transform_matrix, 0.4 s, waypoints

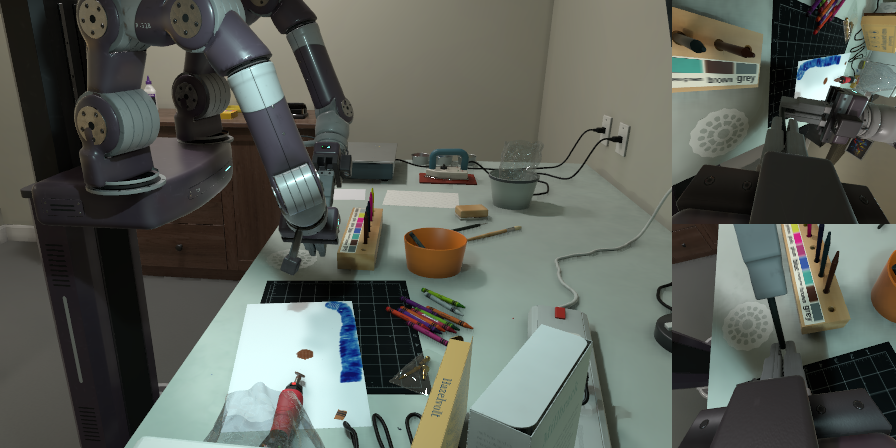R 379 -123 64, 0 71 -70, 100 0 0, 7. L 381 -62 118, 0 -71 -70, 0 -70 71, 8. Base. Camera 539 -1031 442, -13 93 -34, 99 13 -1
right matrix: 0.005 1.000 -0.001 0.379 0.704 -0.003 0.711 -0.123 0.711 -0.004 -0.704 0.064; gripper: 0.007
left matrix: 1.000 0.002 -0.004 0.381 -0.002 -0.702 -0.712 -0.062 -0.004 0.712 -0.702 0.118; gripper: 0.008
base: 0.000 0.000 0.000

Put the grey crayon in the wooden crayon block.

right matrix: 0.006 1.000 -0.001 0.380 0.703 -0.004 0.711 -0.124 0.711 -0.005 -0.703 0.064; gripper: 0.025
left matrix: 1.000 -0.001 -0.001 0.382 -0.001 -0.700 -0.715 -0.062 0.000 0.715 -0.700 0.118; gripper: 0.007
